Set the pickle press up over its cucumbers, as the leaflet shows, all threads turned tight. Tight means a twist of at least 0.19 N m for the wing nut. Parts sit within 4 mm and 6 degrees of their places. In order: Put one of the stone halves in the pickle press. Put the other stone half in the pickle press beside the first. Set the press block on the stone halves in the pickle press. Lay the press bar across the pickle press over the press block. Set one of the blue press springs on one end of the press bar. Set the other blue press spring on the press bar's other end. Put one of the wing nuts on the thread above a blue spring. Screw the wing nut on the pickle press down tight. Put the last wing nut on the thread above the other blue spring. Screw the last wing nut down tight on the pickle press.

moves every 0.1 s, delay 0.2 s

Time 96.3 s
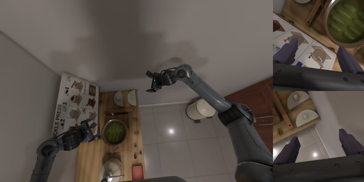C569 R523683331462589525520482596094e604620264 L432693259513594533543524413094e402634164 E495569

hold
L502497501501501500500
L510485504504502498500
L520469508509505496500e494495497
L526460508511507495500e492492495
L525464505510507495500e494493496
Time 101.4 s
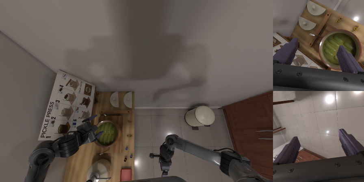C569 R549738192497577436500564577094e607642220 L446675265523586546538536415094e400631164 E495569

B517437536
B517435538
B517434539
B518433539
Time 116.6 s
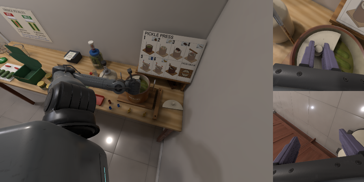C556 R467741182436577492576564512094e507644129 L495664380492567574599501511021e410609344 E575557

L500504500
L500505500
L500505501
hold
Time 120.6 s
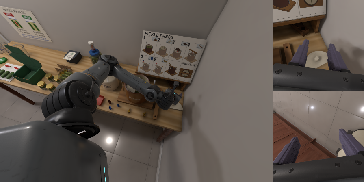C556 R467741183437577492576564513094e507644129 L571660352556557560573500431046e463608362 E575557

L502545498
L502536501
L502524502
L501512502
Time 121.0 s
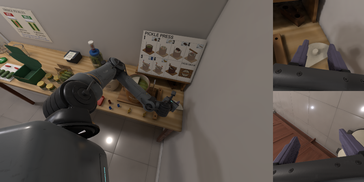C556 R467741182437577492576564513094e507644129 L572680349558557558571501429046e472612359 E575557

hold
L500500500
hold
L501502500
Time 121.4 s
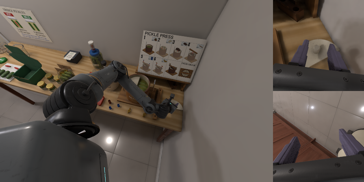C556 R467741182437577492576564512094e507644129 L573687350558557558571500429046e473614357 E575557

L503510503500499500500
L505518506500498500500
L506522506499498500500
L506523507
L505520506
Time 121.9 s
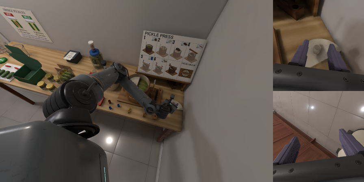C556 R467741182437577492576564512094e507644129 L574691351557557559572500430046e475617356 E575557

L505515505500500500460
L503509503500500500460
L501503501500500500460
L500501500500500500460
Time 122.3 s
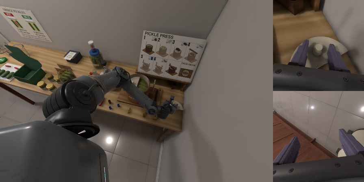C556 R467741182437577492576564512094e507644129 L577700354556558559573500431046e477621352 E575557

L500500500500500500471
hold
hold
hold
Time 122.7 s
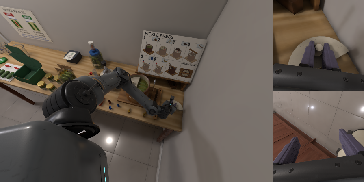C556 R467741182436577492576564512094e507644129 L577701354556558559573500431021e477621352 E575557

hold
L499489499500501500500
L498477498500503500500
L498464498500508500500
L496455497500513500500
L495449498500517499500
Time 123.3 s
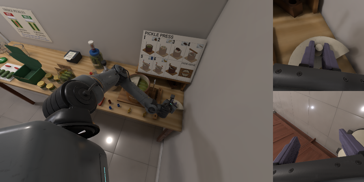C556 R467741182436577492576564512094e507644129 L576695353558558557570500428021e476619354 E575557

L496447498500520499500
L496447498500522499500
L495449499500524500500
L493452500500524500500
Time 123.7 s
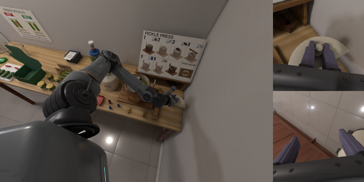C556 R467741182436577492576564512094e507644129 L574673352572558539548500412021e464603365 E575557

L492453500500524500500
L490455499500525500500
L489456500500525499500
L486457502500524499500
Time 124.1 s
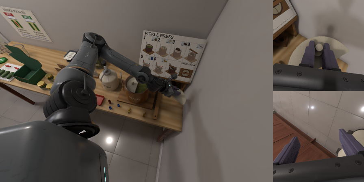C556 R467741182436577492576564512094e507644129 L571652351581558511513500401021e450583370 E575557

L484457502500524500500
L482457503500524500500
L478458504500524499500
L473459506500524499500
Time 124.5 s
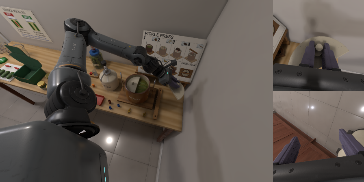C556 R467741182436577492576564512094e507644129 L564634351579558481476500403021e439568369 E575557

L468461508500524500500
L462465511500523500500
L457472513499521499500e486485492
L452486515499519499500e487486492
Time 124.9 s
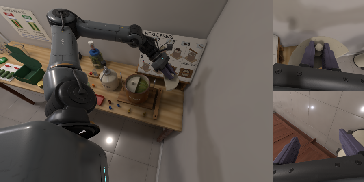C556 R467741182436577492576564512094e507644129 L551617353567559454443500418021e431558366 E575557

L452499517500515499500
L456515519500508500500
L461528519
L469538518
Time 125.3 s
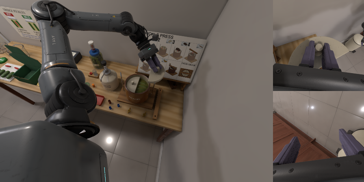C556 R467741182436577492576564512094e507644129 L530613360554558439425500434021e425551362 E575557

L477543517
L483547514500501500500
L488549513
L493547511
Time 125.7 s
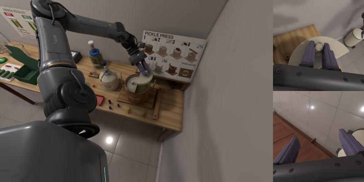C556 R467741182436577492576564512094e507644129 L517631367553558438424500435021e424550361 E575557

L497543508
L499533505
L500523503
L500511502
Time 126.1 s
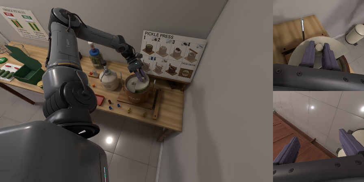C556 R467741182437577492576564512094e507644129 L514651371552558437423499436021e431558366 E575557

hold
hold
hold
L500499500
hold
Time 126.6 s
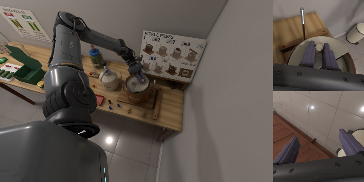C556 R467741182436577492576564512094e507644129 L514656371552558438424500435021e433562367 E575557

L500502501500499499500
L500504501
L500504501500499499500
L500504501
L500504501
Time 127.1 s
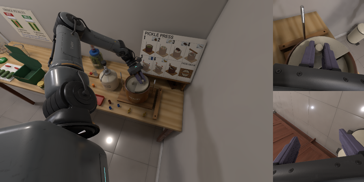C556 R467741182436577492576564512094e507644129 L514657372554558438424500435021e433562367 E575557

L500505500
L500505500
L500505501
L500505501
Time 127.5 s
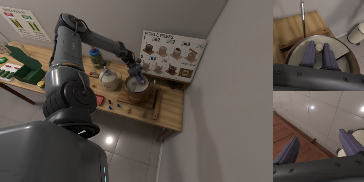C556 R467741182436577492576564512094e507644129 L514660372554557439425501434021e434564368 E575557

L500504500
L500504500
L499505501
L500505501
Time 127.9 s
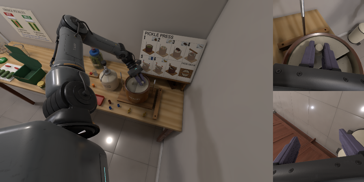C556 R467741182436577492576564512094e507644129 L514662372554557439425501434021e435565368 E575557

L500504501
L500504500
L500505500
L500505500
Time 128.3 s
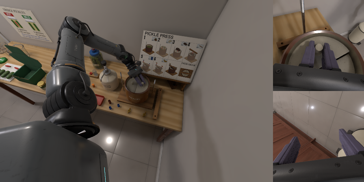C556 R467741182437577492576564512094e507644129 L514665372554558439425501434021e436567368 E575557

L500504501
L500504501
L500503500
L500503500
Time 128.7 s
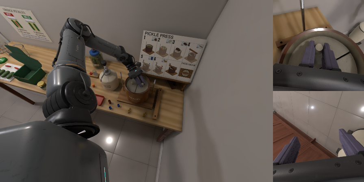C556 R467741182436577492576564512094e507644129 L514667372554557438425501434021e437568369 E575557

hold
L500499500500500500500
hold
hold
hold
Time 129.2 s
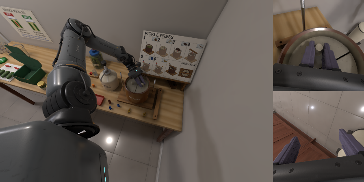C556 R467741182436577492576564512094e507644129 L514667372554557438425500434021e437569369 E575557

hold
hold
L500500500500500500514
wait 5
L499496501
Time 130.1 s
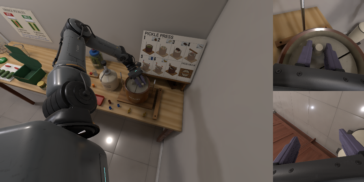C556 R467741182437577492576564512094e507644129 L514667372554557438424500434035e437569369 E575557

L498486502
L501476502500498500500
L508468501500493499500
L516462499500487499500
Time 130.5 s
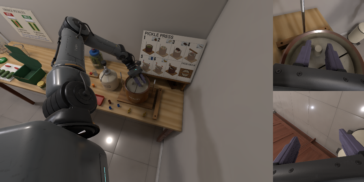C556 R467741182436577492576564512094e507644129 L514663372554557438425500434035e436567368 E575557

L525457496499482499500
L532455495499478499500
L535458494499476499500
L535463492499475498500
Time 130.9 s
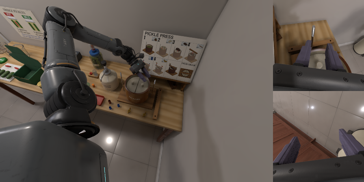C556 R467741182436577492576564512094e507644129 L523645371567556452441500419035e428557364 E575557

L535469491499475498500e487499493
L536474490500475498540
L537481489500474498540
L537489488500474499540
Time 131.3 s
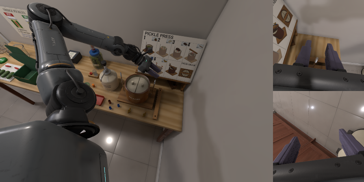C556 R467741182436577492576564512094e507644129 L539630368581554480476500403035e420552360 E575557

L536498487500475499540
L533507488500475498540
L530515489501474498537
L526522491501474499500
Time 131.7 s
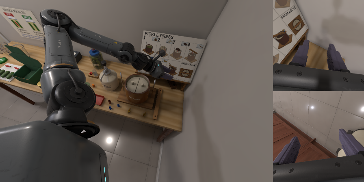C556 R467741182437577492576564513094e507644129 L555627362584553512514500401052e425558364 E575557

L522529493501475499500
L518534496501475499500
L515537500501475499500
L513539503501475499500
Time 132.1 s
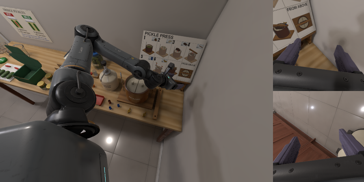C556 R467741182437577492576564513094e507644129 L566637359575551543550500414082e446575370 E575557

L510541506501475500500
L509542509501475500500
L509543513502475499500
L509545518502476500500
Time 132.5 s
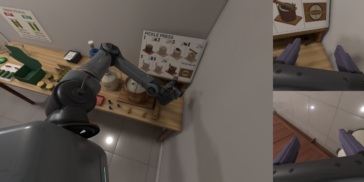C556 R467741182437577492576564512094e507644129 L572654360554549568579499439082e467594368 E575557

L510545524501476500500
L509545531501478500500
L511540538501482500500
L513532542501487500500
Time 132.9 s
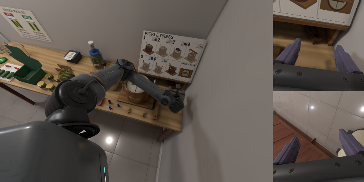C556 R467741182437577492576564512094e507644129 L576674369525547584596500471082e484610357 E575557

L514523542500494500500
L512515538
L509510531500500500500
L506506521
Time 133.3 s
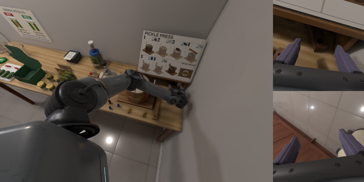C556 R467741182437577492576564512094e507644129 L581687386511547588599500488082e495618346 E575557

L503503509
hold
hold
L500499501
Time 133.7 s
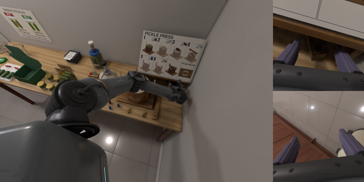C556 R467741182437577492576564512094e507644129 L583689393511546588599500488082e499619344 E575557

hold
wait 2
L501500501
hold
hold
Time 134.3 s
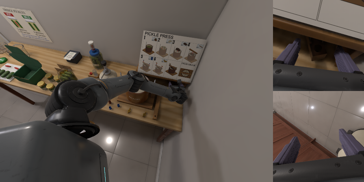C556 R467741182436577492576564512094e507644129 L583689394511546588599500488082e499618344 E575557

hold
L500508506
L500517512500499500500
L501521514
L502520514500499500500
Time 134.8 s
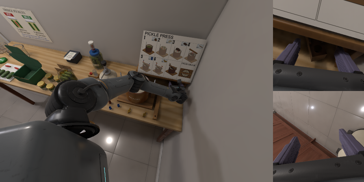C556 R467741182436577492576564513094e507644129 L583690395511546588599500488082e500619343 E575557

L501516513
L502513510499500500460
L501508507499500500460
L500503502500500500460
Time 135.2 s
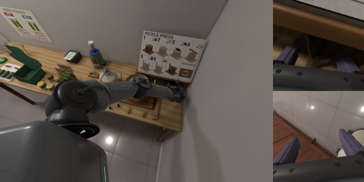C556 R467741182437577492576564512094e507644129 L584699401510546588599500489082e507621334 E575557

hold
L500501500
L500500500500500500460
L500500500500500500460
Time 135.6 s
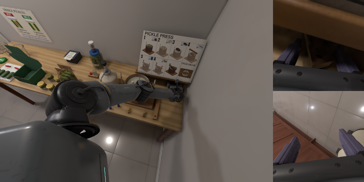C556 R467741182437577492576564513094e507644129 L584701403510547588599500489072e510622331 E575557

L500500501500500500490
L501500500500500500490
L500500500500500500490
L500500500
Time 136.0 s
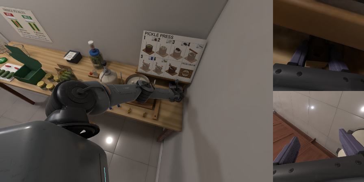C556 R467741182436577492576564512094e507644129 L584701403509547588599500489048e510622330 E575557

hold
hold
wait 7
L497501490
L494500479
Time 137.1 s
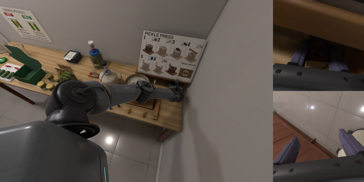C556 R467741182437577492576564512094e507644129 L584701403509547588599500489048e510622330 E575557

L492500474
L492500473
L493500472
L492500473
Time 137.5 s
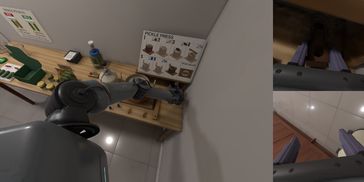C556 R467741182436577492576564512094e507644129 L582701396509547588599500489048e504623335 E575557

L493500477
L494500482500500500512
L498500489
hold
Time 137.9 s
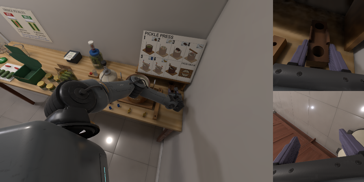C556 R467741182436577492576564512094e507644129 L579701384510547588599500489048e499624339 E575557

hold
hold
hold
L500500501499500500500
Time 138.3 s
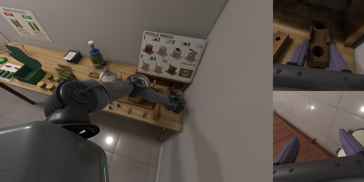C556 R467741182437577492576564512094e507644129 L578701381510547588599500489057e499624339 E575557

L500499507495500501500
L501498515490500501500
L501497519487500501500
L501497518486500502500
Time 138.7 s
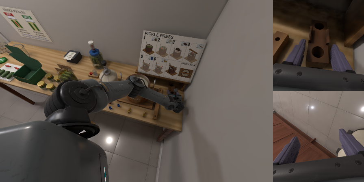C556 R467741182437577492576564512094e507644129 L578701382509550586599500489060e498624340 E575557

L501498516487500502500
L501498513489500501460
L501499508494500500460
L501499503498500500460
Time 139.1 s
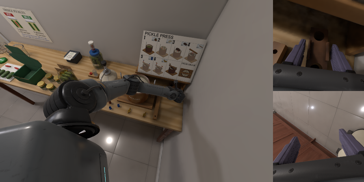C556 R467741182436577492576564512094e507644129 L579700390508566575599500490060e493624342 E575557

L501500500
L500500500
L500500500500500500460
L500500500500500500490
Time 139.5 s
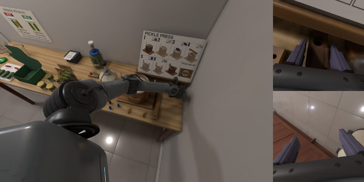C556 R467741182437577492576564512094e507644129 L579699392508571571599500489049e493624342 E575557

L500500500500500500490
L500500500500500500490
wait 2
L501493497500501500500
L502487491500503500500
L504484478500507500500
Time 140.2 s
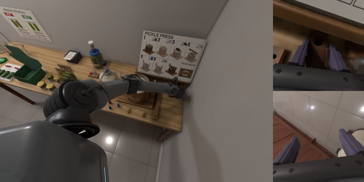C556 R467741182436577492576564512094e507644129 L579699392508571570599500489048e493624343 E575557

L506483466500512500500
L507476459500517500500
L506467460500522500500
L504459466501525500500
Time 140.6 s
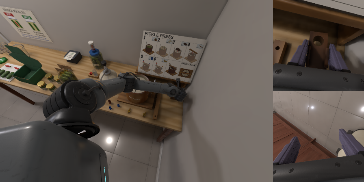C556 R467741182436577492576564512094e507644129 L581692381518570569597500475048e488624346 E575557

L501454472501527500500
L498452477500529501500e470488517
L496451483500529501500
L494452487500529500500
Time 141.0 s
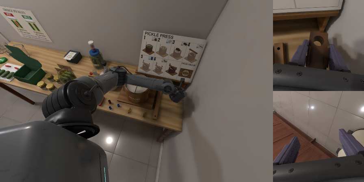C556 R467741182436577492576564512094e507644129 L583673366543570557580500440048e476619353 E575557

L492452490499529500500
L490452493499529500500
L487452495500529500500
L483450497500529500500
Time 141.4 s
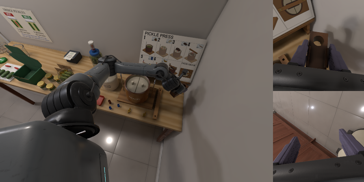C556 R467741182436577492576564512094e507644129 L579652360563570533547500412048e464609362 E575557

L480450499500529501500
L478450501500527501500
L475450502500525500500
L472452504499522500500e470409493
